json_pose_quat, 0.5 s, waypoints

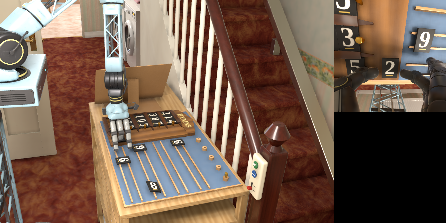R 466 94 42, 2 -8 -100, 13 -99 8, 50, tips 0 -40 158, 30 101 174, 0 34 160, -30 101 173. Camera 387 -1372 936, 18 87 -46, 98 -19 3
{"arm": {"position": [0.466, 0.094, 0.042], "rotation": [0.038, 0.997, 0.066, 0.007], "gripper": 0.050, "thumb": [0.000, -0.040, 0.158], "index": [0.030, 0.101, 0.174], "middle": [0.000, 0.034, 0.160], "ring": [-0.030, 0.101, 0.173]}}

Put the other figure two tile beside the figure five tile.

{"arm": {"position": [0.466, 0.095, 0.057], "rotation": [0.046, 0.930, 0.363, 0.021], "gripper": 0.041, "thumb": [0.000, -0.034, 0.157], "index": [0.030, 0.125, 0.157], "middle": [0.000, 0.032, 0.160], "ring": [-0.030, 0.125, 0.157]}}
